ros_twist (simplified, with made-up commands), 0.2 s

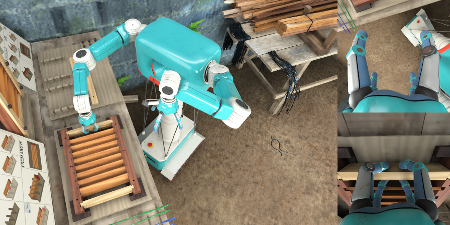R 554 -144 55, 0 -1 -100, -22 97 -1, 34, tips 0 -23 123, 24 0 123, 0 24 123, -25 0 123. L 415 236 343, 0 0 -100, 0 -100 0, 126, tips 0 73 123, 73 0 123, 0 -73 123, -73 0 123. Base. Camera 943 583 1253, -49 -32 -81, -61 79 6

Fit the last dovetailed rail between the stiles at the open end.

right_twist: {linear: {x: 0.000, y: 0.000, z: 0.000}, angular: {x: 0.00, y: 0.00, z: 0.00}}
right_gripper: {position: 0.048}
right_thumb: {thumb_x: 0.000, thumb_y: -0.038, thumb_z: 0.000}
right_index: {index_x: 0.037, index_y: 0.000, index_z: 0.000}
right_middle: {middle_x: 0.000, middle_y: 0.038, middle_z: 0.000}
right_ring: {ring_x: -0.034, ring_y: 0.000, ring_z: 0.000}
left_twist: {linear: {x: 0.000, y: 0.000, z: 0.000}, angular: {x: 0.00, y: 0.00, z: 0.00}}
left_gripper: {position: 0.126}
left_thumb: {thumb_x: 0.000, thumb_y: 0.000, thumb_z: 0.000}
left_index: {index_x: 0.000, index_y: 0.000, index_z: 0.000}
left_middle: {middle_x: 0.000, middle_y: 0.000, middle_z: 0.000}
left_ring: {ring_x: 0.000, ring_y: 0.000, ring_z: 0.000}
cmd_vel: {linear: {x: 0.000, y: 0.000}, angular: {z: 0.00}}
